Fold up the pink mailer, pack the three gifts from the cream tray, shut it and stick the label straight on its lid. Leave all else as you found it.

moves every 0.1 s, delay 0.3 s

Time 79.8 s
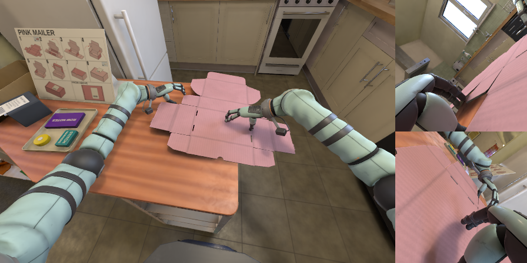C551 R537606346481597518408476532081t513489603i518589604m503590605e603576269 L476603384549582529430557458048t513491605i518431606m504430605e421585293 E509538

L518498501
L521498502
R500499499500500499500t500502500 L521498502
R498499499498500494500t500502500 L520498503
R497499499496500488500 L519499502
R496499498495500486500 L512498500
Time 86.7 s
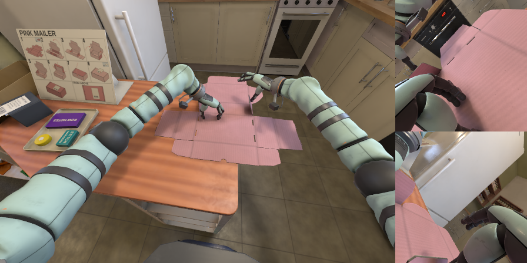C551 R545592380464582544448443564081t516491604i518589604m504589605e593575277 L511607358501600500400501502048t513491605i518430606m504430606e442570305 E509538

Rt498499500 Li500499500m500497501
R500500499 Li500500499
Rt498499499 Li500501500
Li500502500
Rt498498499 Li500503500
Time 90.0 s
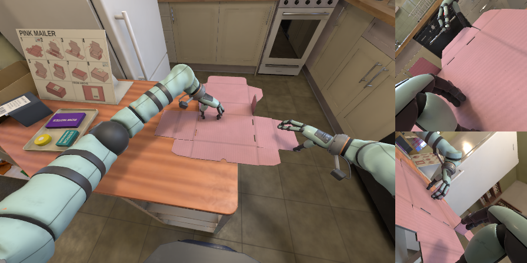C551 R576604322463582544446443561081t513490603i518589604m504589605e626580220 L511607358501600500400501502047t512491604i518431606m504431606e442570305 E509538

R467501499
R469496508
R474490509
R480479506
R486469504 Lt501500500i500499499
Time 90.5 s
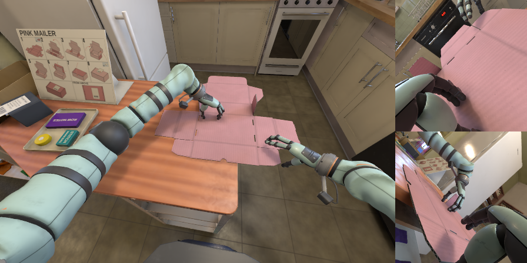C551 R560606314463582543446443561081t513489603i518589604m504589605e628578220 L511607358501600500400501502048t512490604i518431606m504430605e442570305 E509538

R484467503t501505502 Lt502500500
R477471504t501506502 Lt503500500i500498500
R471479505t501506502 Lt504500500
R467488505t501506502
R465498505 Lt504500500i499500500
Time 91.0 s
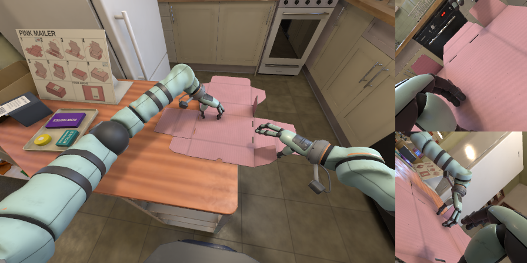C551 R551593317463582543445443561081t512487602i518589604m504589605e626580226 L511607358500600500400500502048t510491604i518431605m504430605e442570305 E509538

R466507505 Lt504500500
R470517504t501501500
R476524503 Lt504500501
R485519501t502499500
R494508500t502498500 Lm500496502
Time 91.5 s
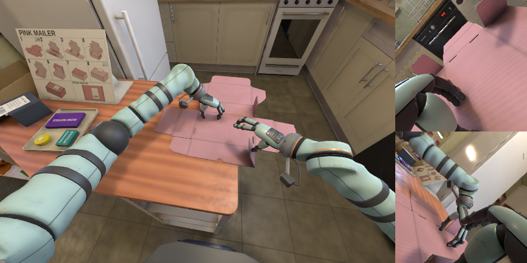C551 R534592319462582543445443561081t512493604i518589604m504589605e615591238 L511607358501600500400501502048t512491604i518430605m504430605e442570305 E509538

Rt502498499
Rt501498499
Lt504501500
Rt500498499
hold
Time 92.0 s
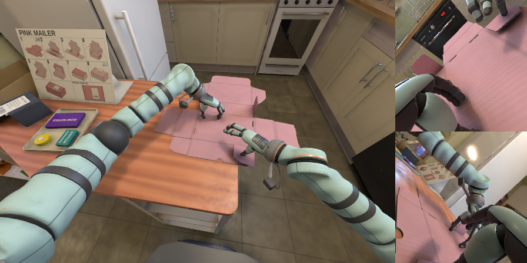C551 R529599320462582543446443561081t514491604i518589604m504589605e608598239 L511607358500600500400500502048t512491605i517430605m504430605e442570305 E509538

Lm499497501
Rt500500499
Rt500501500
hold
R499500501t500502501
Rt500503501 Lt502501500
Rt500504501 Li501500500
Rt500504501
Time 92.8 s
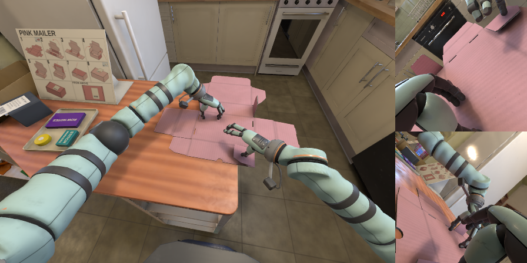C551 R529599320462582543446443561081t513491603i518589604m504589605e608598239 L511607358500600500400500502048t514491604i517430605m503430605e442570305 E509538

Lt501501501
Rt500501500
Rt500499499
Rt500499499
Lt501501500m500497502
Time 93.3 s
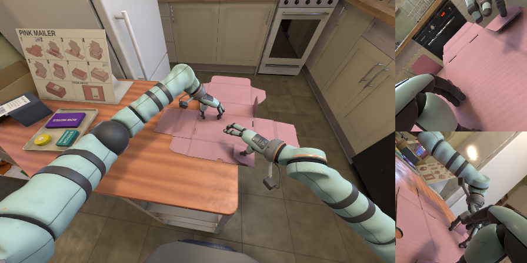C551 R529599320462582543446443561081t513495604i518589604m504589605e608598239 L511607358500600500400500502048t513491605i518430605m503430605e442570305 E509538

R498498496t499509503i500497501m500497500
R491493480500504500500t499510502i500495501m500495500
R488490466500508500500t500508501m500495500
R497493466501512501500t500502499i500495500m500495500 Lt500501499
R509500473502514501500t500501499i500495500m500495500
R515510480501513501500t500503500i500495500m500495500 Lt500501500m500497501
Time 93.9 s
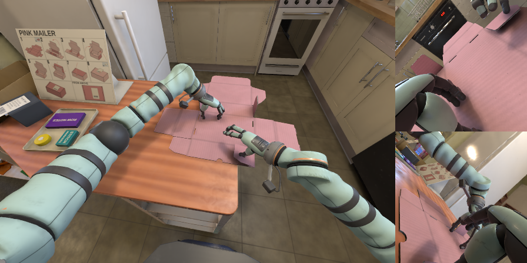C551 R526597314464582545448443564071t512502605i518585605m504586605e604603234 L511607358500600500400500502048t514491605i518430605m503430605e442570305 E509538

R516518486501510501500t500505500i500495500m500495500
R512526491501506500500t500505500i500495500m500495500 Lt499501500
R507530497t500504500i500495500m500495500
R505522508t500504500i500495500m500495500
R506512517500500500500t500504500i500495500m500495500 Lt499500500
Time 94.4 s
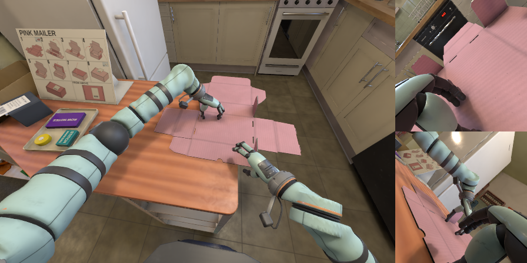C551 R532600303473580553464440572060t513506605i518578605m504579605e598611215 L511607358501600500400501502049t514492604i518430605m503430605e442570305 E509538

R506504523t500504500i500495500m500495500
R504497523t500503500i500495500m500495500
R501487517t500503500i500495500m500495500 Li499500500
R497479510498501500500t500499500i500495500m500495500
R493477509495504499500t500499500i500495500m500495500 Lt498500500
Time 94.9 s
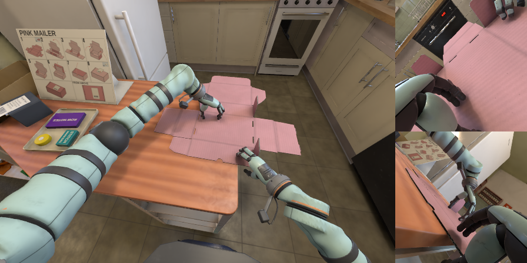C551 R535611308474580554465440572047t513512604i518571605m504572605e599610213 L511607358501600500400501502049t513492604i518430605m503430605e442570305 E509538

R490478510491506498500i500495500m500495500 Lt498500501m502497502
R489482512487508497500t500501500i500495500m500495500
R489486514485509497500t500501500i500495500m500495500 Lm502498501
R490489514485510497500i500495500m500495500
R491492514485510497500t500503500i500495500m500495500 Lt501499500i500502500m501500500
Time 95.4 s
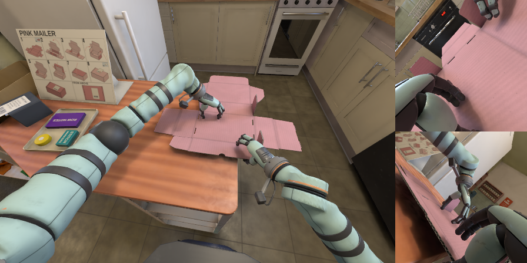C551 R533601316479586547469448580045t513505604i517562605m504564605e592611232 L511607358500600501400500502049t512492604i517430605m503429606e442570306 E509538

R492493515484510496500t500503500i500495500m500495500 Lt502491500i500506500m500503500
R492495515484510496500i500495500m500495500 Lt503483498i500511499m500506499
R492496514484510497500i500495500m500495500e474486534 Lt503475496i500515498m500508499
R493498513484509497500i500495500m500495500e487480535 Li500511499
R495500513485509496500i500495500m500495500e492478532 Lt503488499i500502500m500501500
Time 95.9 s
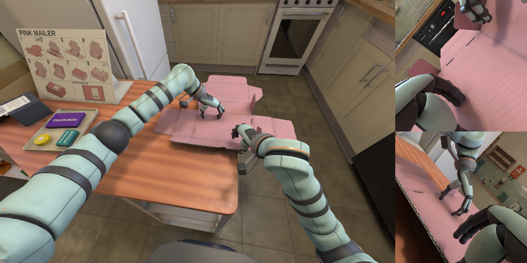C551 R529598322490597523483475595040t513502604i517555605m504556605e574610252 L511607358500600500400500502050t511494605i517432605m503431605e442570305 E509538

R496502513485510497500i500494500m500495500e493478528 Lt502502501i500495501m500497501
R497502511486510497500i500494500m500495500e494480524 Lt500514503i501491502m500497502
R498503508488508497500i500494500m500495500e495483519 Lt500521502i501484502m500491502
R498503505492507499500m500495500e498488513 Lt500523502i501482502m500490502
R500502502495506500500t500509500i500496498m500498499e500492508 Lt500523500i501482500m500489501
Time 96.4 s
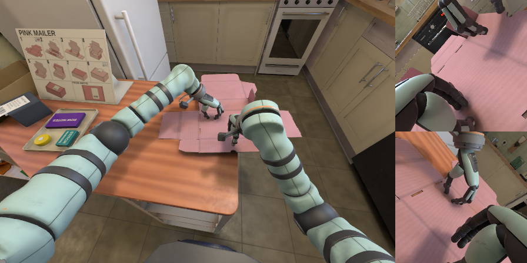C551 R527599328497600498499502600031t513505604i517548606m504549605e569601266 L511608358500600500400500502020t513473602i517443603m503438604e442570305 E509538

R501502500496505500500t501522498i499489495m500495497e502495505 Lt500518500i501485500m500492501
R501503499497504501500t500509500i501500500m500498500e504495504 Lt500513499i500488500m500493501
R501503499497504501500t500507501i501503502 Lt499507499
R500502499497504500500t499504501i501505502e503495503 Lt499504499i500499499
Lt499501500i500502500
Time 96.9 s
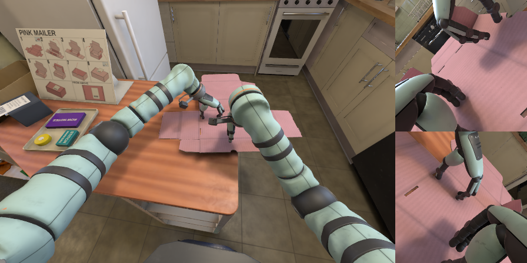C551 R526600330498598483512518598015t513513604i517539604m504543604e568595272 L511607358500600500400500502054t513496604i518427605m503431605e442570305 E509538

Rt500508500 Lt499500500i500504500
Rt500508500 Lt499498501i500507501m500492502
Rt500507500 Lt499497500i500508500
Rt500507500 Lt499495500i499509500
Rt500507500 Lt499494500i499508500m500492502
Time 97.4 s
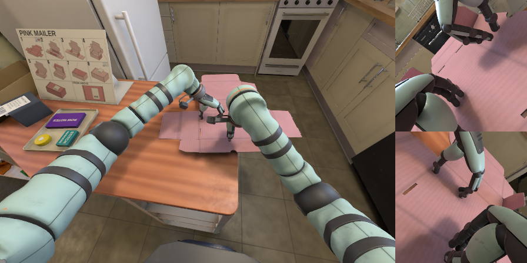C551 R526602330497598479517521596002t513525605i518538604m504542605e569593273 L511608358501600500400501502059t513499604i518423605m503431604e442570305 E509538

R501499499t500507500 Lt499493500i499507500
Rt500504499i500501501m500499500 Lt499493500i500506500
Rt501505498 Lt499493500
Lt499494500
Rt501505498i499497499m500499499 Lt500494501
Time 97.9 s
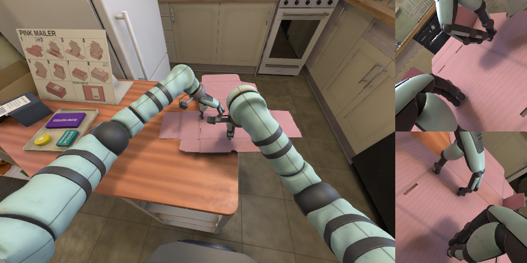C551 R526602330497598479517521596000t512532606i518540605m504542605e570593273 L511608358501600500400501502053t512495604i517430605m504429605e442570305 E509538

Lt500494500m500496501
R500500498 Li500501500
R500502494e507500499 Lt500495500i500497500m500498501
R499503492i500497499e510499499 Lm500500502
R499504492500500501500e509499499 Li500496500m500501502
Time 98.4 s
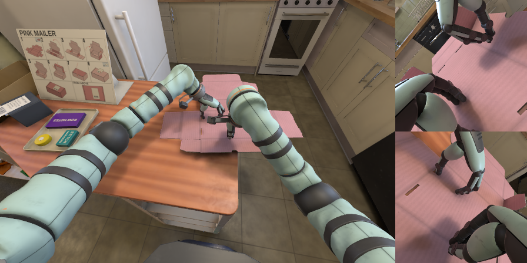C551 R526602330497598479517521596000t513534604i517542605m504541605e570593273 L511607358501600500400501502049t512492605i518434605m504426605e442570305 E509538

R499503494e506500499
Li500499500m500502501
Lm500502501
Lt501497500m500503501
hold
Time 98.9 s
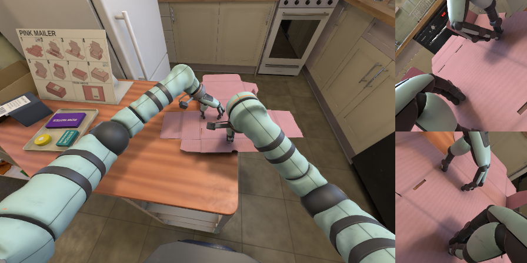C551 R526604326496598479517521596000t513534604i518542605m504541605e573593272 L511607358501600500400501502049t512490605i518430605m503427606e442570305 E509538

R501495499t500501500i500501500m500503501e505495503 Lm500504501
R502489497t500490501i501512502m500510501e512487508
R503486496501500500500t500479500i501523501m500525501e515484509 Lt501497500m500505500
R503487496502498500500t500477500i500526500m500521500e513487506
R504488495504495501500i500519498e514493501 Lt501497500m500505500
R505490494506493502500i500511498m500509499e513502494 Lt501497500m500506500
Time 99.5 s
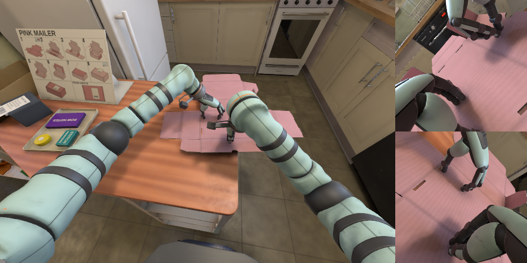C551 R526601326496598480517521596004t512529605i518545606m504547606e578589275 L511607358501600500400501502049t512491605i518430605m503427606e442570305 E509538

R506493493508490502500e510511487
R506495492511488502500e511516481 Lm500506500
R506496492512487503500e513517479 Lm500507500
R507496492512486503500
R507496492512487503500 Lt502497500m500507500
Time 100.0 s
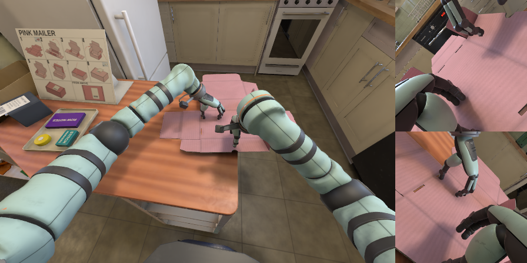C551 R528597323496599489506511599047t512509605i518569605m504568605e583589272 L511607358501600500400501502050t512491604i518430605m503428605e442570305 E509538

R506496492511487503500 Lm500507500
R506497492511486502500 Lm500507500
R507497492512486502500 Lm501507500
R507500492512487503500
R506503491512488504500
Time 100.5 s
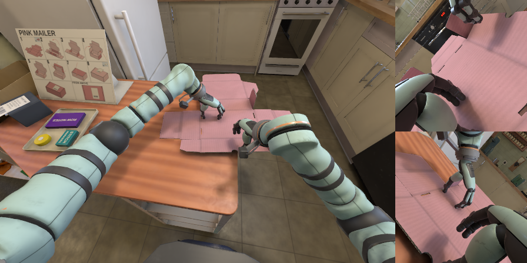C551 R532595319490599512478486596048t512509605i518570605m504570605e595597257 L511607358500600500400500502049t512491604i518430605m503430605e442570305 E509538

R505508489513488505500
R504514488514489505500 Lt502497500
R503517490513490505500 Lm500503501
R502518492512491505500 Lt503497500i500501500
R502515501509494504500 Lm500502501
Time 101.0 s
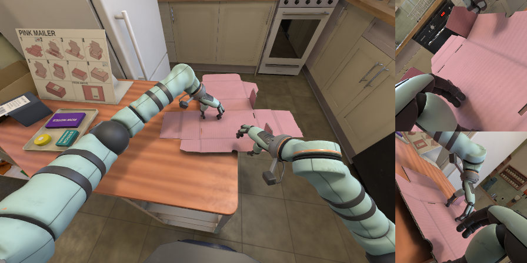C551 R535596315479593530459464584048t512509605i518570605m504570605e602602242 L511607358500600500400500502047t512491604i518430605m504432605e442570305 E509538

R501510513
R500506522501499501500 Lm500501501
R499505525 Lm499500501
R499503518 Lm499499501
R499500508 Lt502498501i500500501
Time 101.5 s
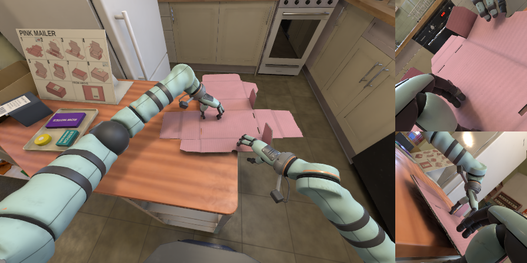C551 R537605316468584543452446570048t512509605i518570605m504570605e605604229 L511607358500600500400500502047t513491604i518430605m504433605e442570305 E509538

Lm500498501
Rt500501500
Ri500499500 Lm500497501
R498493503498501499500i500495500m500495500 Lt501499500
R497484506494504497500t500500499
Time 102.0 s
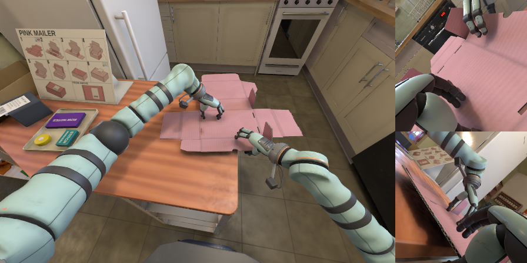C551 R537606323468584543452446569049t513508605i518570605m504570605e605603233 L511607358500600500400500502046t513490605i518430606m503433605e442570305 E509538

R496482509490506496500t500500499i500495500m500495500 Li500500499m500496500
R496485510487508495500t500501500i500495500m500495500 Lt501500499
R496488511486509494500t500501500i500495500m500495500 Li500501499m500495500
R497492511487509494500i500495500m500495500
R497494512487509494500i500495500m500495500 Lm500495501
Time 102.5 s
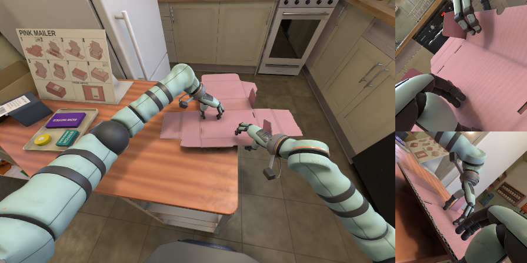C551 R536600326476591534456459580045t513506604i518564605m504564605e602601244 L511607358500600500400500502046t513490605i518430605m503432605e442570305 E509538

R497494512486509494500i500495500m500495500 Lt500501500
R497497513486509493500i500495500m500495500e484484532 Lt500501501
R497498513486509493500i500495500m500495500e482485530 Li501502501m500495502
R497500512486509494500i500495500m500495500 Lm501495502
R497502512486509494500i500495500m500495500 Lm501495502
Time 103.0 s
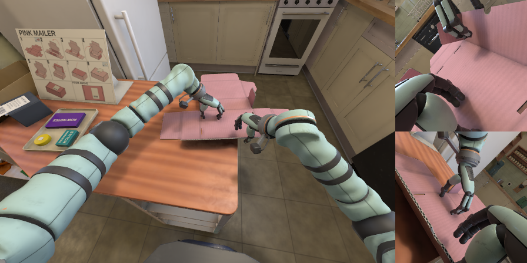C551 R535598331489598515467482593040t513504604i518557605m504557605e598595258 L511607358500600500400500502047t513490604i517430605m503431605e442570305 E509538

R498503512487509494500i500495500m500495500
R498503510489508495500i500495500m500495500
R499504506492507497500i500495500m500495500 Lt501501500i501500500
R499504503494506498500i500494500m500495500 Lm501495501
R500504501496505499500i500494500m500495500
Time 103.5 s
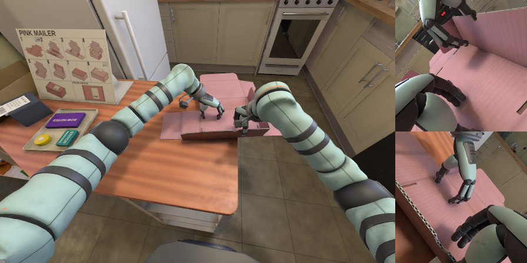C551 R535599337501599489484511598031t512505604i518549605m504548605e588584274 L511607358500600500400500502047t512491605i518431606m503430605e442570305 E509538

R500505500497504500500t501510500i499497498m500499499
R500505499497504500500t502521498i499491495m500497497 Lt502501500
R500504499497504500500t503533493i498486491m500494495
R500503500497503500500t503535490i499484490m500492495
Ri499490494
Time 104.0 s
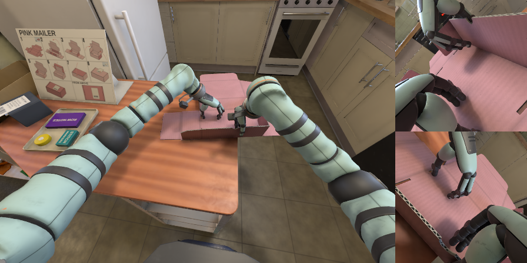C551 R534600337501598482493518598021t512508604i518542605m504543605e586583276 L511607358500600500400500502048t512491605i518430605m503430605e442570305 E509538

Rt504527490i498487494m501492498
Rt504527489i498485493m501493499 Li500499500
Rt505528488i498484491m501492498
R500502500500499500500t505530487i497484489m501492497 L500501498
R500502500499498500500 L500492498i499499500
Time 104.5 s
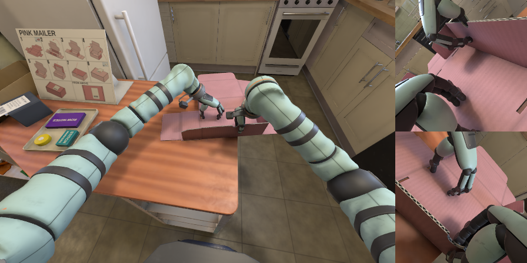C551 R535601337501598479496521598000t512524603i517533601m504535601e585583277 L511607358501600500400501502049t513492604i518431605m504430605e442570305 E509538

R501501500499497500500t505531486 L499484498t500499500m500496501
R501500500499497500500 L499479498m500501500
R500500498 L496478497500497499500t499500500m499504499
R497500496500501500500 L491478495501494497500t499500500
R495500495500503500500 L485480492501491495500
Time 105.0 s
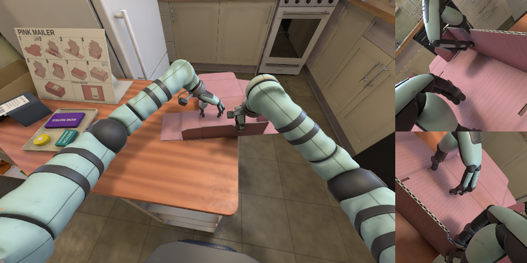C551 R535600337502598479493521598000t512523603i517532601m504533602e585582276 L511602357500600500400500502051t514491604i517430605m504426606e441567305 E509538

R493500494499505500500 L480481489501488494500
R492500494499507500500 L477482488502487493500
R492500494500507500500 L476482488502486493500
R492500494500507500500 L476482488502485493500
R493500494499507500500 L477483488502485493500
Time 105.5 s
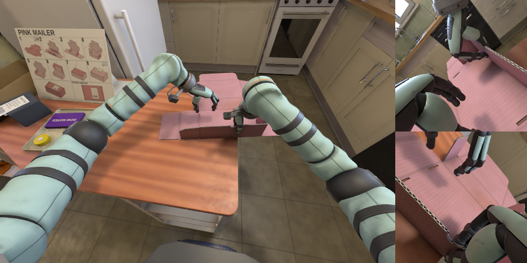C551 R532601335500598479500521598000t513523603i517532601m504533602e584582277 L502591353509600504402509483049t513491604i517430605m503430605e424569302 E509538

R493500494499506500500 L477483488501486493500
R493500493499507500500 L477482487501486493500
R493500493499507500500i497485490m501493495 L478485485502486493500
R492500494500507500500 L481489482502488494500
R494500495500505501500 L488496475501491496500
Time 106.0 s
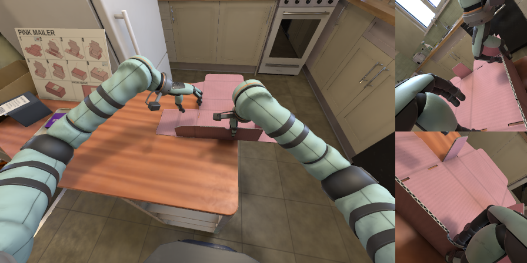C551 R528601333498598480511520597000t513523603i517532601m504533602e582582278 L491583348519598511411522459049t513491604i517430605m503430605e408570295 E509538

L494504467500494497500
L498506473
R501500499499500500500 L500503488
hold
hold
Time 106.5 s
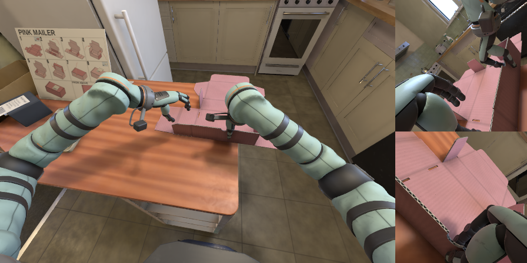C551 R526601331496598480519520596000t513523603i517532601m504534602e581581279 L483580335525595518423531445049t513491604i517430605m503430605e394571284 E509538

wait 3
Rm501492494 L501499499
hold
hold
L501500500
R501503500499499500500 L502506503500501500500e506510500
R502507501499498500500 L503513505500502500500e507514499
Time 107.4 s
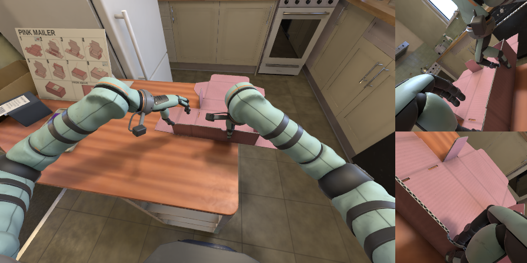C551 R526601331496598480519520596000t513523603i517532601m504533602e581581279 L483581334525595518423531445049t513491604i517430605m503430605e393572283 E509538

R503510502499498500500t505530487 L503519505500502500500
R503512502499498500500t504531486m501495497 L502521504500502500500
L501522504
R503510500 L502522504
L502516513
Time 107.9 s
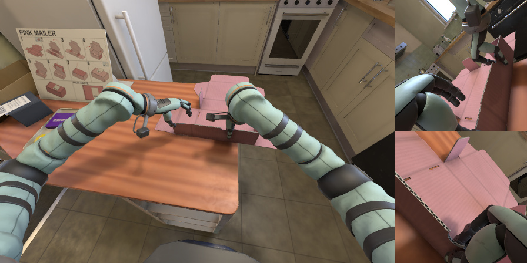C551 R526602333496598479517521596000t513521604i516530600m504531600e581582279 L484588336526595517421531447049t513491604i517430605m503430605e395578283 E509538

L504508523
L510502529499501500500
L517500530498502499500
L524499525496504498500
L529499518493506498500
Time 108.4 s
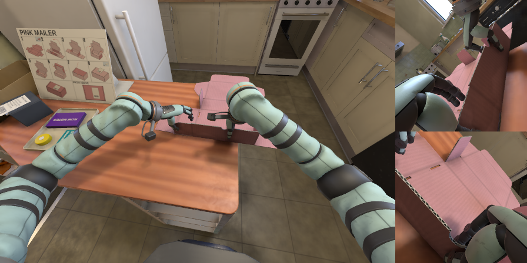C551 R526602333496598479516521596000t513521603i516529600m505531600e581582279 L485597342526595516421531447049t513491604i517430605m503430605e398582283 E509538

L533499509491507497500t500498500
L534499500490508496500t500497500
L532499490490509496500
L530499483491508496500
L523499476491508496500t501497500
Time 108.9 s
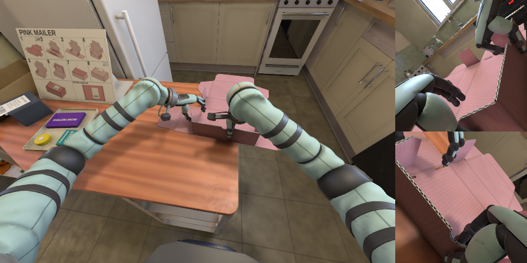C551 R526602333496598479516521596000t513521603i516530600m505530600e581582279 L498597353531595503417528452050t512493604i517430605m503430605e413579294 E509538

L516499473491507497500
L509499482494504498500t502498500
hold
hold
Lt503500500
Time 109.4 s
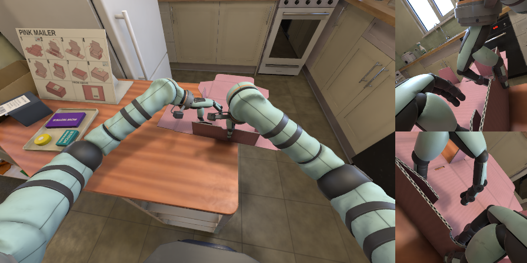C551 R526602333496598479516521596000t514521603i516530600m505530600e580582279 L512597342536591480412526460048t512490604i517430605m503430605e422580297 E509538

hold
hold
R502506499 L502481502501501501500t501496500i500505500m500505500
R502504500 L503465505503502501500
R502502500 L499466509506503501500i501505500m500505500
R501500499e497503498 L494474511508505502500t501492499i500504499
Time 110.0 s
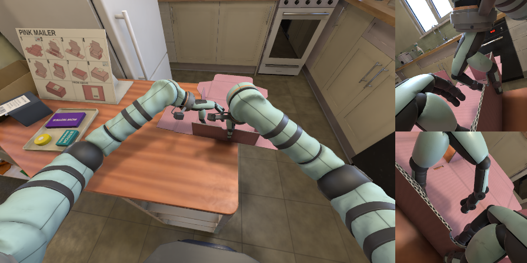C551 R526602333496598479516521596000t514521603i516529600m505530600e581582279 L513596341536591478411526461047t512489604i517430605m503430605e422580297 E509538

L489482513511507502500t501484497i500510498m500505498
R500500497 L486487514514508503500t500501500i500501500m500501500
R500500495500498500500 L484490514515508503500i500498501
R500500495 L484490514515508503500i500495501
R500500495500498500500 L485491515514508503500
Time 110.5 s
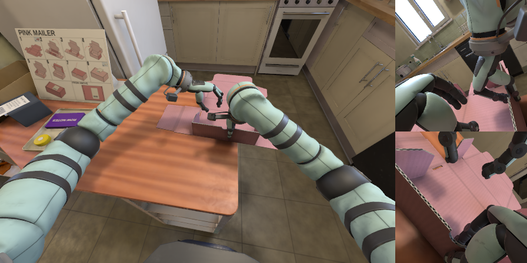C551 R526602332496598479516521596000t513521603i516530600m504531601e580582278 L509582348531595492407528477025t513477603i517441604m503437604e422570301 E509538

R499500495500498500500 L486493516514509503500
R499501495500498500500 L488497521515508503500
R500501496 L491501527515507503500
R500503497499499500500 L495508531514507503500
R501505498 L497513532512506503500
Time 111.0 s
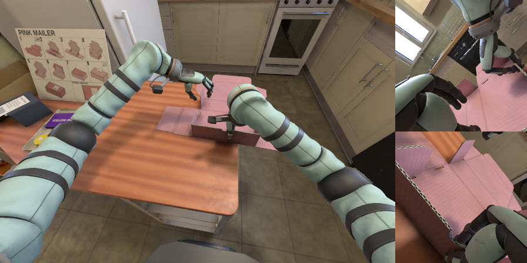C551 R526602330497598480512520597000t514522603i516531601m504531601e581583277 L500578359526595514404526500037t513486604i517436605m503436605e423567303 E509538

R501507498 L499519526509504502500
R501509498 L501522518506502501500
L501514510503501501500
R501509498
L501500500
